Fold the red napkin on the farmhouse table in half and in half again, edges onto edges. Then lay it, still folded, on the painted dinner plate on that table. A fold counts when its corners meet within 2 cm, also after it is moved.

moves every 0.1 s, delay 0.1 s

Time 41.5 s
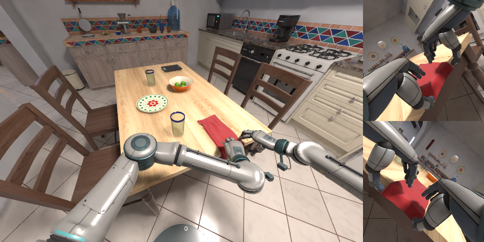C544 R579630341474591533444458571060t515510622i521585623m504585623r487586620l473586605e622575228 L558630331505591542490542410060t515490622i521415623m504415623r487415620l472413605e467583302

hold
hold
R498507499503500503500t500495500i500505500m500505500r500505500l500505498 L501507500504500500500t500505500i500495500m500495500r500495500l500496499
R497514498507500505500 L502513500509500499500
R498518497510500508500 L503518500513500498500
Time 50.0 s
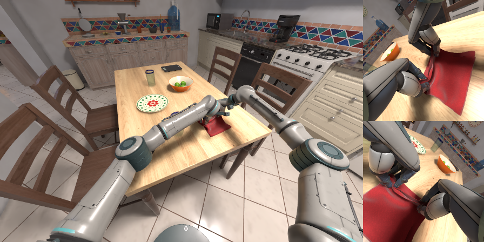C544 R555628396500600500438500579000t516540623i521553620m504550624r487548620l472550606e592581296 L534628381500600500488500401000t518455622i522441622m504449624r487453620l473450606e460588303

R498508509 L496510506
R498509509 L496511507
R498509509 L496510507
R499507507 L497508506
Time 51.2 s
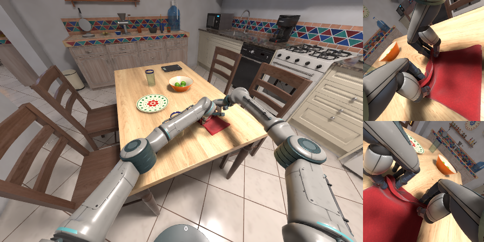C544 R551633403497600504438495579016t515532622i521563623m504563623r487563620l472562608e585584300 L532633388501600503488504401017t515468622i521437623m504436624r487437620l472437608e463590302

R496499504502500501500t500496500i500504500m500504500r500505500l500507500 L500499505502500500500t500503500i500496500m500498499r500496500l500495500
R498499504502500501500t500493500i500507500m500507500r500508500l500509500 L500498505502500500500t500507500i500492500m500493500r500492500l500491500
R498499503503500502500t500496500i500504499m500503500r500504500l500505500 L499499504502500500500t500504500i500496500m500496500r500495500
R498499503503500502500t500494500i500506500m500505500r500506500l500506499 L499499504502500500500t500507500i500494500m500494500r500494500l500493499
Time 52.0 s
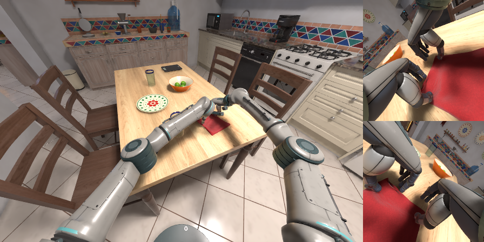C544 R549630406492599509439488578042t515519622i521576623m504576623r487577619l472578607e585583300 L532631391501600508488508401042t515481622i521424623m504424623r487423619l473422607e464588302

R505480498 L502480498t500503500i500496500m500497500r500497500l500497499e502495500
R515481496501502500500 L505484495499500500500i500497500m500497500r500497500e504495500
R526484493502503501500 L509490491498500500500
R535486490502503502500 L513494488497500500500
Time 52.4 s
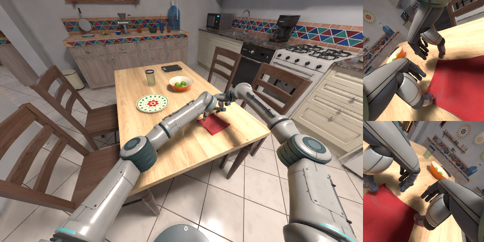C544 R554622405493599511440487579044t515518622i521577623m504577623r487578619l472579607e590580297 L533624390501600508488508401049t515484622i521420623m504421623r487420619l473418606e465586302

R540487489502503502500e523501482 L515497485497500500500
R541489488502503502500e522503481 L514498485497500501500
R540489489502503502500e520500481 L514498485496500501500
R541488489502504501500e518498481 L514498485496500500500
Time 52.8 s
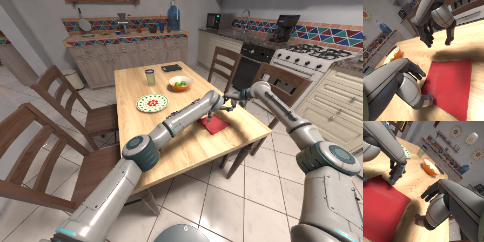C544 R571617400490598515444482581044t515518622i521577623m504577623r487578619l472579607e600580289 L539622384500600503488503401049t515484622i521420623m504420623r487420619l473418606e469584301

R541489488502504501500 L514498485497500500500
R541489489502504502500 L514497486497500501500
R540489489503503502500 L514498486497500501500
R541488489503503501500 L514498485496500500500
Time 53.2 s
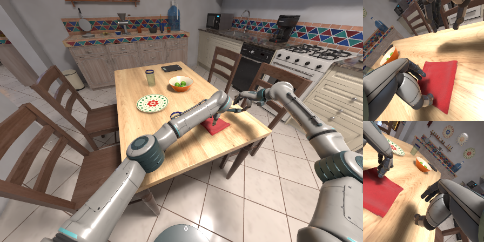C544 R589612396489598519450478584044t515518622i521577623m504577623r487578619l472579607e607580282 L545621377500600498488498401049t515484622i521420623m504420623r487420619l473418606e473582300

R539488489502503501500 L513498486496500500500
R532491491501503501500 L511498489
R522494494501502501500 L508499492499500501500
R511497498501501501500 L504500496499500500500
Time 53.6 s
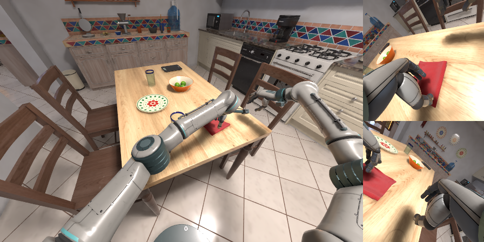C544 R603608392488597522453475585044t515518622i521577623m504577623r487578619l472579607e609579278 L550620372500600494488494401049t515484622i521420623m504420623r487420619l473418606e476581299

hold
hold
hold
L500505500
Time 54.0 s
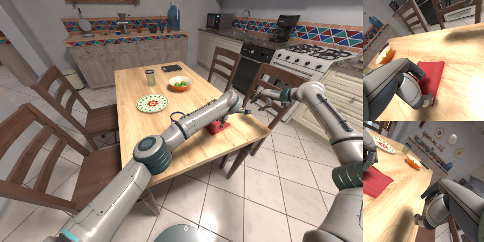C544 R606607391487597523454474585044t515518622i521577623m504577623r487578619l472579607e610579278 L551620371500600493488493401049t515484622i521420623m504420623r487420619l473418606e477581298

L500510501500501500500
L500517503500502500500
L500522504500502500500
L500524503500502500500
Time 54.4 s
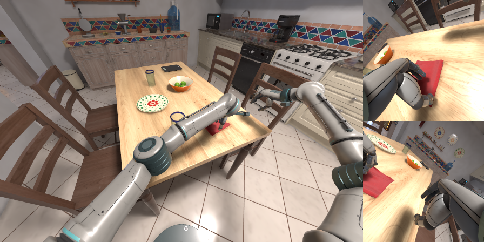C544 R606607391487597523454474585044t515518622i521577623m504577623r487578619l472579607e610579278 L551626371499600493486493401049t515484622i521420623m504420623r487420619l473418606e477584298

L501521502500502500500
L500517502
L500512501
L501508500
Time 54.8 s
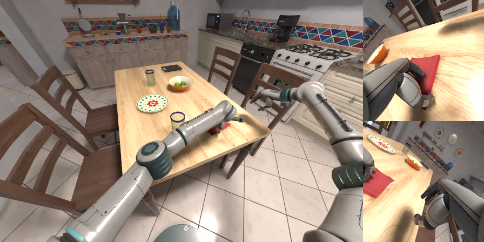C544 R606607391487597523454474585044t515518622i521577623m504577623r487578619l472579607e610579278 L551634372499600493484493402049t515484622i521420623m504420623r487420619l473418606e478587297

L501505499e499498500
L500505499
L500505500
hold
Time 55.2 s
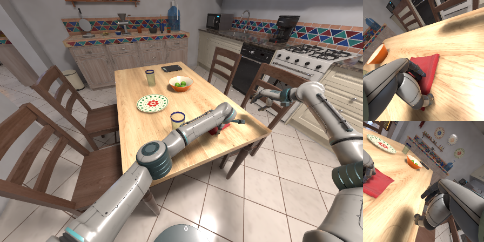C543 R606607391488597523454474585044t515518622i521577623m504577623r487578619l472579607e610579278 L551635373499600494484494401049t515484622i521420623m504420622r487420619l473418606e478586298

hold
L501504495498501500500i500499500m500499501
L502504490
L503504481499502500500m501499501
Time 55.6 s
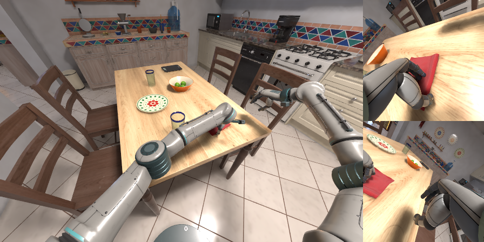C544 R606607391488597523454474585044t515518622i521577623m504577623r487578619l472579607e610579278 L552635371499600494483494402050t515485622i521420623m504419623r487420619l473418606e476587298

R500500500 L504504474499503500500
L504504470498503500500m501501501
L505504468497503500500
L505504467498504501500m500503501
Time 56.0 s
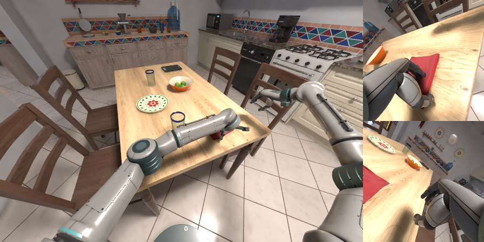C544 R606607391488597523454474585044t515518622i521577623m504577623r487578619l472579607e610579278 L554635359499600495479495402051t515485622i521420623m504417623r487420619l473418606e468588302

L504504467498504501500e490504503
L504504467498504500500m500504500e490507502
L505505467497504500500m500504500
L505505468498503501500m500504500
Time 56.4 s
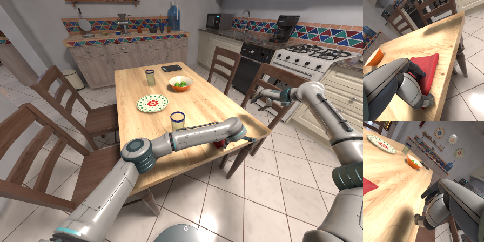C544 R606607391487597523454474585044t515518622i521577623m504577623r487578619l472579607e610579278 L555635347499600495474495404051t515485622i521420623m504419623r487420619l473418606e464589302

L505504470498503501500
L503504476
L502504483498502500500
L501504491
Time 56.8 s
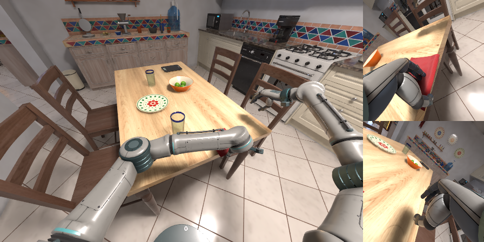C544 R606607391487597523454474585044t515518622i521577623m504577623r487578619l472579607e610579278 L557635336499600495470495405050t515485622i521420623m504420623r487420619l473418606e462588303

hold
Lm501502500
hold
Lt500505500i500495500m501496500r500495500l500495499
L502502499501499500500m500494500
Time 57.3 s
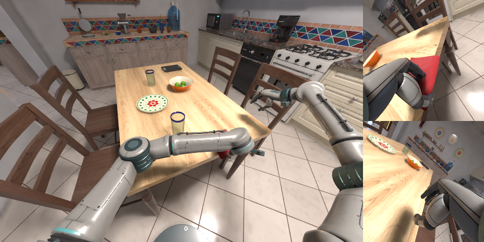C544 R606607391488597523454474585044t515518622i521577623m504577623r487578619l472579607e610579278 L557635335499600495470495405051t515485622i521419623m504421623r487419619l473417606e462588303

L505500498504497499500m500493500
L508496499508495498500i500499500m500494500
L511493500512495497500m500496500
L512493499513494497500m500499500
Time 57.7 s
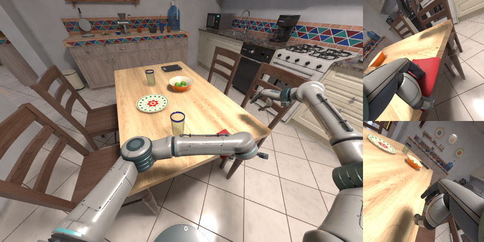C544 R606607391487597523454474585044t515518622i521577623m504577623r487578619l472579607e610579278 L560633335501600507475507403060t514489622i521415623m504414623r487415619l473413605e465587302

L511494499514493497500m500501500e514496496
L512496499514494497500
L512498499513494498500
L509498500510495498500
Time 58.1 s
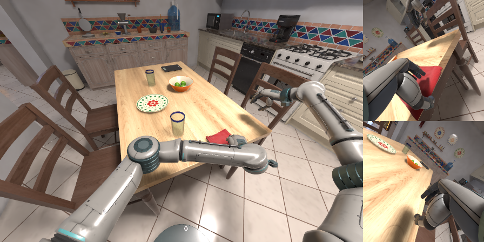C544 R606607391488597523454474585044t515518622i521577623m504577623r487578619l472579607e610578278 L565631335504597525484525405060t514489622i521415623m504414623r487415619l473413605e470585301

L506499500507497498500
L503500500504498499500
hold
hold
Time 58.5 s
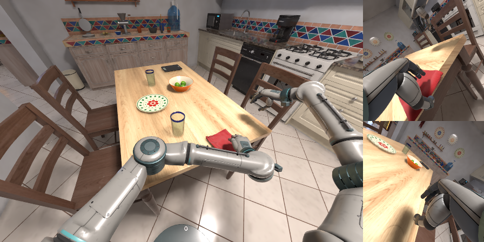C544 R606607391488597523454474585044t515518622i521577623m504577623r487578619l472579607e610578278 L567631336504594534489534407060t514489622i521415623m504415623r487415619l473413605e475583299

hold
L494496503499500500500t501496500i500503500m500505500r500505500l500504501
L487492506497500500500
L478487510496500501500i500503500
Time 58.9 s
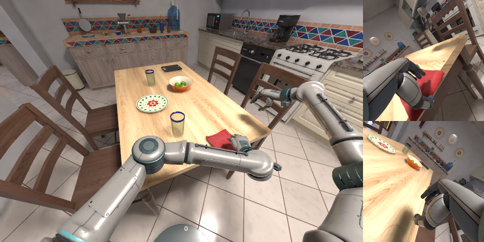C544 R606607391487597523454474585044t515518622i521577623m504577623r487578619l472579607e610578278 L565629337504595532489532406054t515487622i521417623m504418623r487418619l473416606e472583300

L471484515496500501500t500498500i500503500
L465487520497500500500t500498500i499500500l500501500e464498510
L461493524498500500500t500499500i500501500e460502509
L458498527t500499500m500502500e458505506
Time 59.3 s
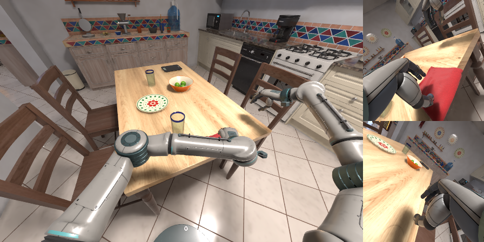C544 R606606391487597523454474585044t515518622i521577623m504577623r487578619l472579607e610578278 L550624345504596528489528405050t515484622i521419623m504419623r487419619l473418606e457580305

L458499528t500501500m500501500l500499500
L462502525t500497500i500499500l499500500
L467507521t500501500i500501500l500499500
L477512516l500501500
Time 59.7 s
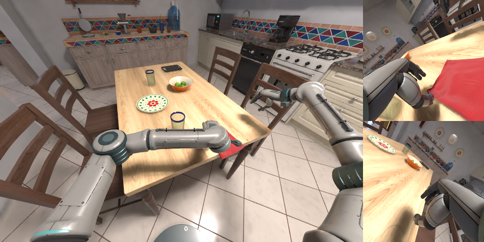C544 R606607391487597523454474585044t515518622i521577623m504577623r487578619l472579607e610579278 L533625356504596528489528405049t515483622i521419623m504420623r487420619l472417606e441583305

L485517511i500501500
L492515506
L496511503l500502501e498509499
hold
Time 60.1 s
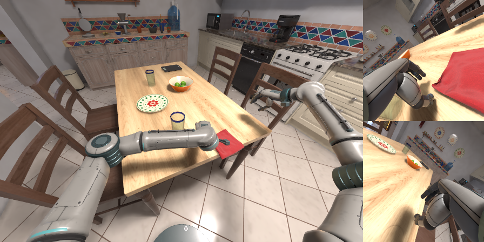C544 R606607391487597523454474585044t515518622i521577623m504577623r487578619l472579607e610579278 L529631359503596527489528405050t515485622i521420623m504420623r487420619l473419606e438587305

hold
L500500500l500499500
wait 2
L503500502l500499500
L505500503
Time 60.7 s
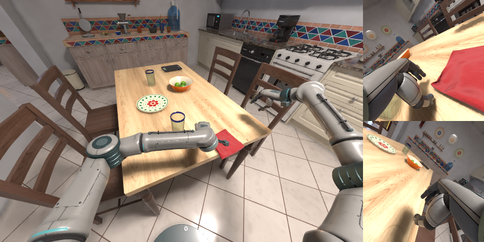C544 R606607391487597523454474585044t515518622i521577623m504577623r487578619l472579607e610579278 L529632359503596527489528405050t515485622i521420623m504420623r487420619l473419606e438587304

L508501504
L509501504
L507500504
L506500503
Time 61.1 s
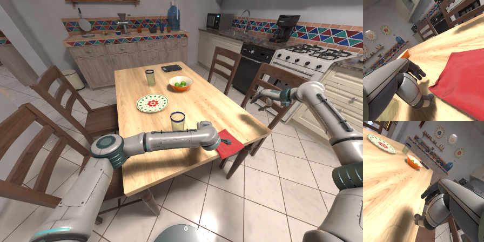C544 R606607391488597523454474585044t515518622i521577623m504577623r487578619l472579607e610579278 L532632361503596527489528405050t515485622i521420623m504420623r487420619l473418606e442588305

L506500503
L506500503
L504500503
L503500502
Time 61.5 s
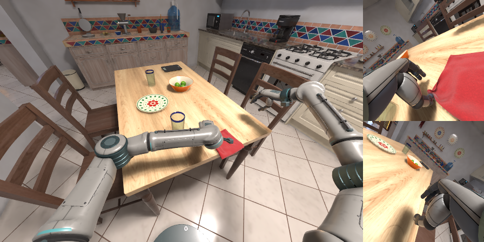C544 R606607391488597523454474585044t515518622i521577623m504577623r487578619l472579607e610579278 L535632362503596527489528405050t515485622i521420623m504420623r487420619l473418606e444588305

hold
hold
hold
L497499499t500505500i500495500m500494500r500495500l500495499
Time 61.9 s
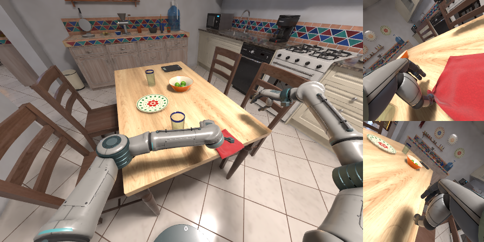C544 R606607391487597523454474585044t515518622i521577623m504577623r487578619l472579607e610579278 L535632363503596528489528405050t515485622i521420623m504420623r487420619l473418606e445588305

L493497497
L493491493
R500500500 L498485488m500499500e496492501
L509481483e506491501
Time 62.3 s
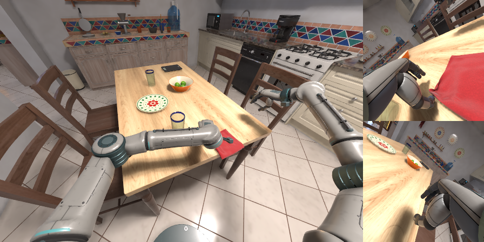C544 R606606391488597523454474585044t515518622i521577623m504577623r487578619l472579607e610578278 L533628360504596528489528405060t515490622i521415623m504415623r487415619l473414605e442585305

L520481478501500500500
L532488474502500500500
L541498471502500500500
L544502472503500500500e543498495
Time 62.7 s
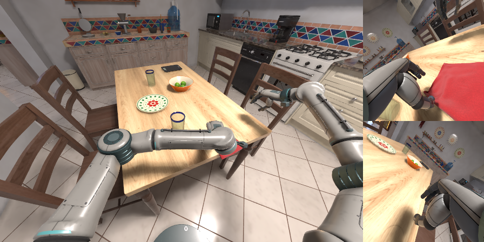C544 R606607391488597523454474585044t515518622i521577623m504577623r487578619l472579607e610579278 L544623350504596529489530405060t515490622i521415623m504415623r487415619l473414605e449582305

L544505472504500500500
L539510474504500499500
L533515478503500499500
L524516486503500500500
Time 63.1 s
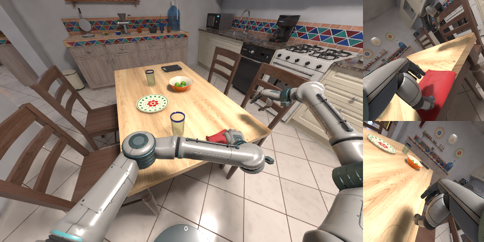C544 R606607391487597523454474585044t515518622i521577623m504577623r487578619l472579607e610579278 L561626339504594535489535407060t515490622i521415623m504415623r487415619l473414605e467581302

L515515491503500500500
L507514495503501499500
L502514498504501499500
L499516499507500499500e503511498
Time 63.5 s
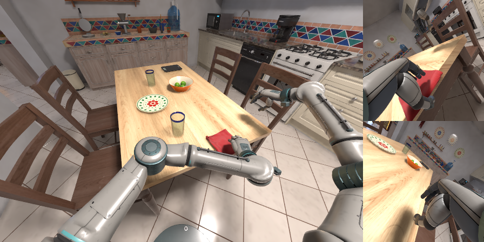C544 R606607391488597523454474585044t515518622i521577623m504577623r487578619l472579607e610579278 L567633336505591540489540409060t515490622i521415623m504415623r487415619l473414605e475584299

L498518498509500499500
L499515498512500498500
L498512500515500498500e504506497
L496508503514500498500e501512498
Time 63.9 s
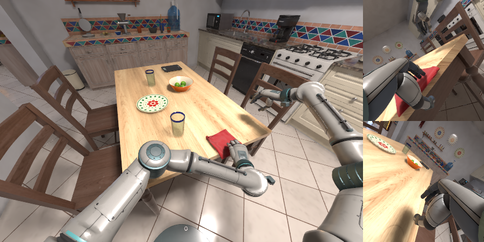C544 R606607391487597523454474585044t515518622i521577623m504577623r487578619l472579607e610579278 L567639335507584553490554416060t515490622i521415623m504415623r487415619l473414605e477587298

L495506507510500499500e497516499
L493504513505499500500e493515500
Re500503500 L492502517502499500500e491510502
L493500516
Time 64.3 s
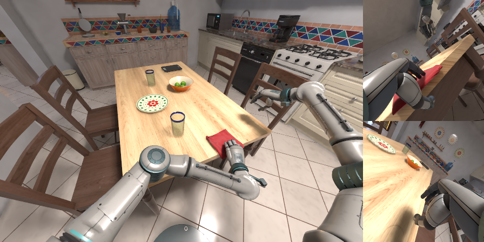C544 R606607391488597523454474585044t515518622i521577623m504577623r487578619l472579607e610579278 L564641341507577564491564424060t515490622i521415623m504415623r487415619l473414605e475594298

L495499512t500497500i500502500m500503500r500502500l500502501
L497495505t500495500i500501500m500501500r500505500l500505501
L499491499i500502500m500504500l500504501
L500490496i500503500m500504500l500503501
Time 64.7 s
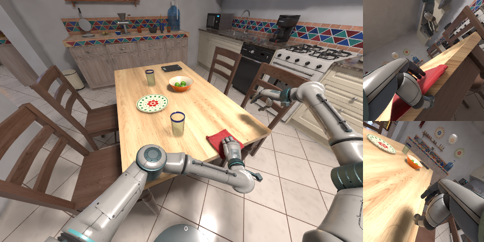C544 R606607391488597523454474585044t515518622i521577623m504577623r487578619l472579607e610579278 L563639344507577564491564424054t515486622i521417623m504417623r487419619l473418606e473592299

L501490495t500498500m500505500r500504500
L501489496m500504500l500502501
L501490497t500498500i500503500m500505500r500505500l500504501
L499492498t500498500i500502500m500504500r500504500l500505501
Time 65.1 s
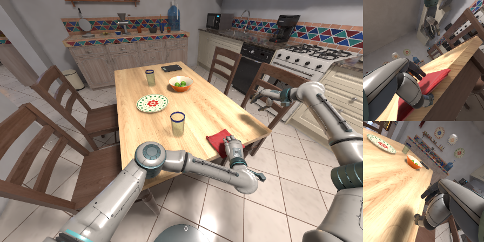C544 R606607391487597523454474585044t515518622i521577623m504577623r487578619l472579607e610579278 L563635342507577564491564424048t516484622i521420623m504423623r487423619l473420607e473589299

L498496500t499503500i500507500m500505500r500505500l500505501
L499499500t499500500i500498500m499500500r500502500
L500501499t500492499i500502500m500503500r500503500l500504500
L500502498t500490500i500508500m500505500r500504500l500505500
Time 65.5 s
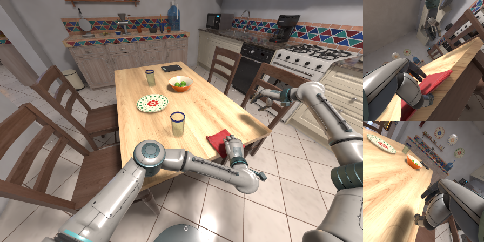C544 R606607391487597523454474585044t515518622i521577623m504577623r487578619l472579607e610579278 L562634342507577564491564424044t515483622i521422623m504426623r487427619l473425608e472589300

L499502498t500499500i500507500m500501500r500505500l500505500
L499502498t500495499i500511499m500504500r500508500l500507500
L500502498t500496500i500508499m500505500r500505500
L500502497t500490500m500505500r500504500
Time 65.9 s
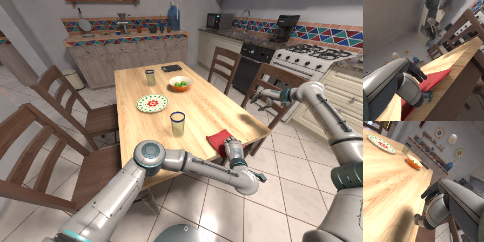C544 R606607391488597523454474585044t515518622i521577623m504577623r487578619l472579607e610579278 L562635341507577564491564424028t515475621i521434623m504432623r487435619l473433608e472589299

L500502497t500490500i500503500m500505500r500504500l500504500
L500502498t500496500i500502500m500505500r500504500
L500502498t500496500i500502500m500505500r500505500l500504500
L499502498t500496500i500503500m500505500r500504500l500503500
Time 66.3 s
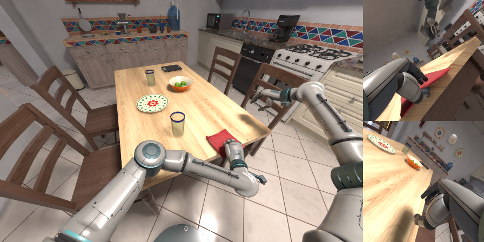C544 R606607391488597523454474585044t515518622i521577623m504577623r487578619l472579607e610579278 L562635340507577564491564424015t515468622i521438623m504438623r487439619l473437608e473589299

L499502498m500505500r500505500l500504500e498504500
L500502498t500496500i500503499m500505500r500505500l500504500
Lt500496500i500504499m500505500r500505500l500504500
L500501499t500496500i500501500m500505500r500505500l500504499
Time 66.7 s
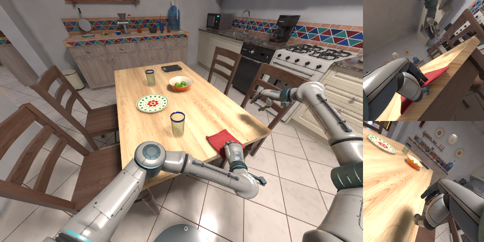C544 R606607391488597523454474585044t515518622i521577623m504577623r487578619l472579607e610579278 L562636339507577564491564424007t515463622i521441622m504443623r487445619l473441608e473590299

L500500500t500496500i500499500m500505500r500505500l500505499
L499497503499500500500t500496500m500505500r500505500
L498495505497500500500t500495500i500503499m500506499r500504500l499500500
L496492509496500500500t500495500i500504499m500505499
